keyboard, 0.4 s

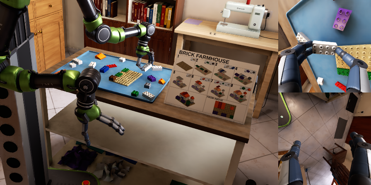R -84 695 888, 51 86 -5, 85 -52 -7, 126, tips 0 -75 146, 12 74 147, -12 74 147. L 96 746 1683, 28 93 23, -67 36 -65, 57, tips 0 36 144, 12 -38 147, -12 -38 146. Base. Camera 817, 3 49 87, 100 -7 0

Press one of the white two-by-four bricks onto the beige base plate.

L> a28 f4 s1 i3 e35 j12 x15
